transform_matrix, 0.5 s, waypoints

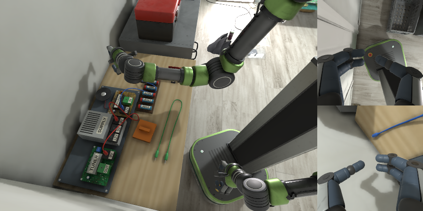R 588 -523 976, 27 -65 -71, -17 70 -70, 22, tips 0 -20 130, 12 19 130, -12 19 131. L 281 98 742, 23 -11 -97, -43 -90 0, 21, tips 0 19 130, 12 -19 130, -12 -19 130. Base. Camera 550 135 1585, -13 -50 -86, -95 30 -3
right matrix: -0.947 -0.167 0.273 0.588 -0.310 0.698 -0.646 -0.523 -0.083 -0.696 -0.713 0.976; gripper: 0.022; thumb: 0.000 -0.020 0.130; index: 0.012 0.019 0.130; middle: -0.012 0.019 0.131
left matrix: 0.873 -0.427 0.235 0.281 -0.414 -0.904 -0.108 0.098 0.258 -0.003 -0.966 0.742; gripper: 0.021; thumb: 0.000 0.019 0.130; index: 0.012 -0.019 0.130; middle: -0.012 -0.019 0.130
base: 0.000 0.000 0.000

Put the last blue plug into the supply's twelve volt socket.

right matrix: -0.935 0.315 0.162 0.589 0.217 0.871 -0.440 -0.577 -0.279 -0.377 -0.883 0.933; index: 0.012 0.020 0.131; middle: -0.012 0.020 0.130
left matrix: 0.873 -0.428 0.235 0.281 -0.414 -0.904 -0.108 0.098 0.259 -0.003 -0.966 0.742; gripper: 0.022; thumb: 0.000 0.020 0.130; index: 0.012 -0.019 0.131; middle: -0.012 -0.019 0.131
